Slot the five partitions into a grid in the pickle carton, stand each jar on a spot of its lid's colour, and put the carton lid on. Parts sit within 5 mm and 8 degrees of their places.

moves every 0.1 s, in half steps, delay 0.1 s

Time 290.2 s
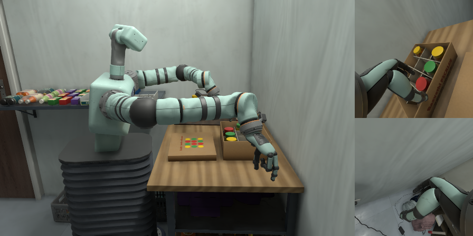C518 R558602428500600501540501408038t512505604i513573605m505537562e473557441 L548604560500600499410501544038t513495605i513427605m505464562e504560642

L486500601501462502500
L485500600501464502500
L487498598501464502500
L487498598501462502500
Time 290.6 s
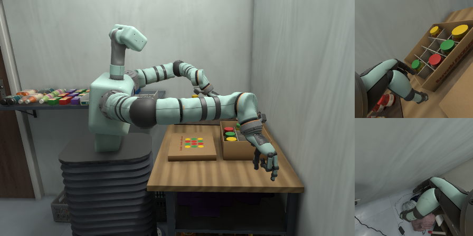C518 R558602428500600500540501408038t512505604i513573605m505537562e473557441 L546604581500600499401500517038t513495605i513427605m505464562e498557657

L487498598501462502500
L487500598501462502500
L485500600503462501500
L485498600502462499500
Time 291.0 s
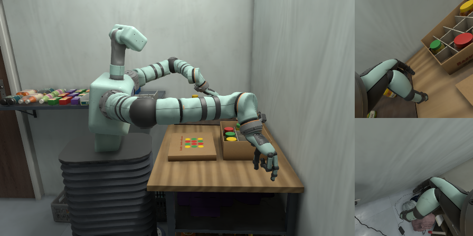C518 R558602428500600501540501408038t512505604i513573605m505537562e473557441 L543604602500600499401500489038t513495605i513427605m505464562e490553670

L487498598500462500500
L486500597501462502500
L486500597501462502500
L487498598501464502500
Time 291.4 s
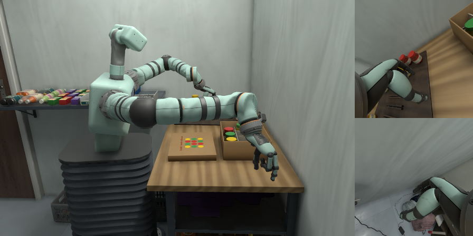C518 R558602428500600500540501408038t512505604i513573605m505537562e473557441 L540604624500600499408500461038t513495605i513427605m505464562e480551680

L486498597500464500500
L486498597502462499500
L486498597503462501500
L486498597501464502500
